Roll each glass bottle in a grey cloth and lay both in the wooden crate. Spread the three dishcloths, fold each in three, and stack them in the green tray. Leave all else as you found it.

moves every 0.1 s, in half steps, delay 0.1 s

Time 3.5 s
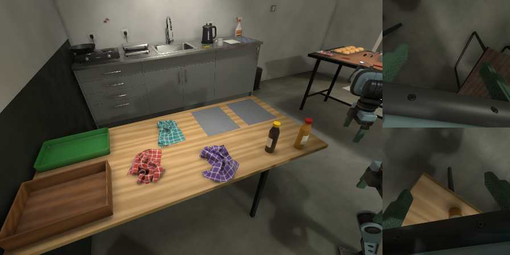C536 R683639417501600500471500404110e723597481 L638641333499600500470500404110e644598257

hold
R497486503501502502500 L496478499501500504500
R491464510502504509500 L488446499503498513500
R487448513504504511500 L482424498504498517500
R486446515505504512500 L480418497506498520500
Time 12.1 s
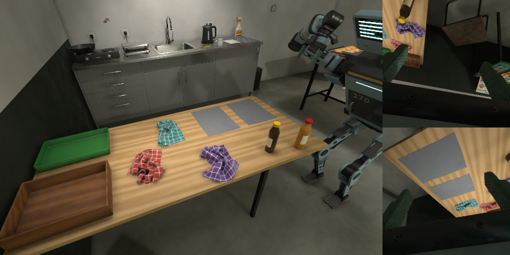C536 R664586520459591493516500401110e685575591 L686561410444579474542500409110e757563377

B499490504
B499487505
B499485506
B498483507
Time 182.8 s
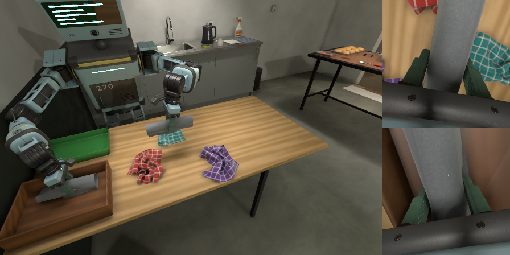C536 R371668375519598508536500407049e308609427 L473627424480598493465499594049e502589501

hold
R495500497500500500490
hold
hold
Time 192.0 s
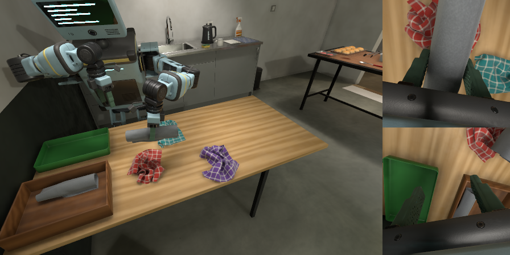C536 R407599434501600500576500435070e331559440 L455627409480598497483499599049e499589480

B500504485
B500504484
B500504483
B500504483
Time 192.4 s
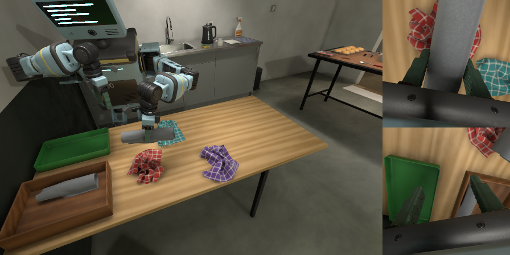C536 R404599433501600500573500432070e328559442 L451627406479598498488499599049e497589475

B500504483
B499504484
B499504485
B500504487
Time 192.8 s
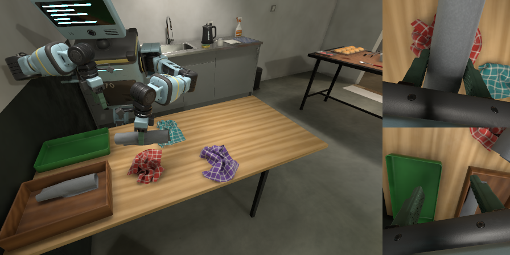C536 R400599432501600500570500428070e325559446 L445627403479598499493499600049e495589469

B500503489
B500502491
B500502493
B500501495
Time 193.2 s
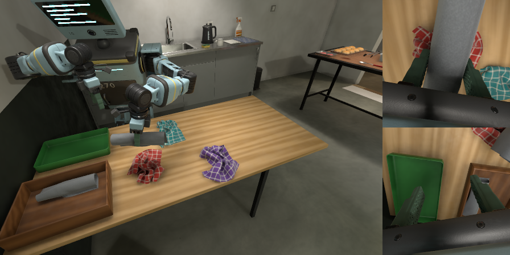C536 R397599432501600500567500426070e323559448 L442627401479598500496499600049e494589466

hold
B500500498
B500501497
B500502494
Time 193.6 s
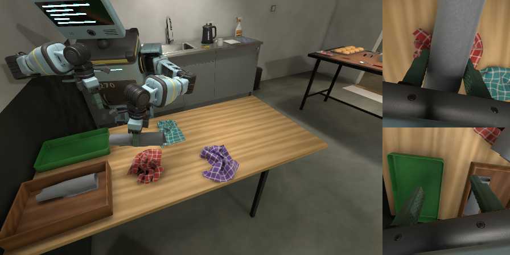C536 R396599432501600500567500425070e322559448 L441627400479598500497499600049e494589464

B500502491
B500503489
B500503487
B500504486
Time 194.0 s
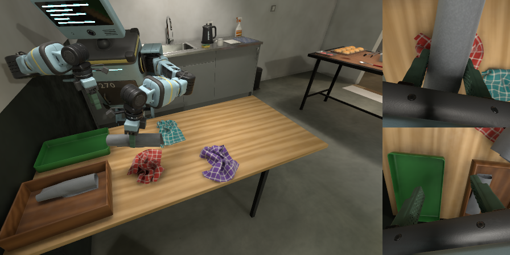C536 R394599432501600500565500424070e321559450 L438627399479598501500499600049e493589462

B500504485
B500504484
B500504483
B500504483
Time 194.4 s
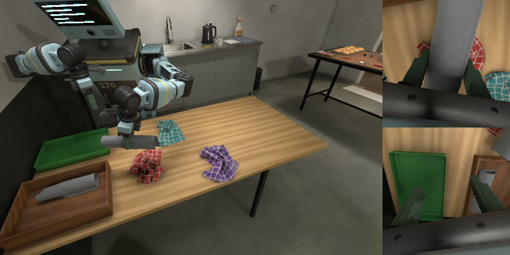C536 R391599431501600500561500421070e318559453 L433627396479598502504499600049e490589457

B500504483
B499504485
B499504486
B500504488
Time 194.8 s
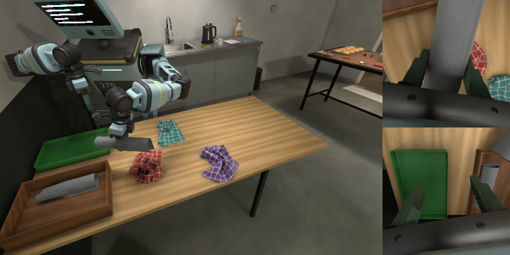C536 R387599431501600500557500418070e315559456 L427627394480598503509499600049e488589452

B500503489
B500502492
B500501494
hold
